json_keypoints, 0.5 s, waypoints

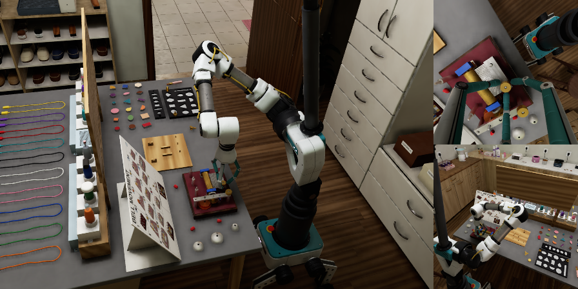R 393 -13 67, 0 0 -100, -45 89 0, 29, tips 0 -21 199, 19 9 199, -17 12 198. Base. Camera 758 982 1228, -23 -71 -67, -96 26 6
{"arm": {"points": [392.9, -13.6, 186.5, 403.9, -35.1, 66.5, 381.9, 8.3, 66.6], "thumb": [0.0, -20.7, 198.5], "index": [19.0, 9.1, 198.8], "middle": [-16.9, 11.6, 198.4]}, "base": [0.0, 0.0, 0.000]}

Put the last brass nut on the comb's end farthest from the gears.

{"arm": {"points": [391.1, -54.7, 208.1, 405.6, -76.8, 88.0, 376.3, -31.8, 88.2], "thumb": [0.0, -23.5, 199.7], "index": [20.4, 11.2, 199.8], "middle": [-19.3, 11.6, 199.4]}, "base": [0.1, -0.2, 0.000]}
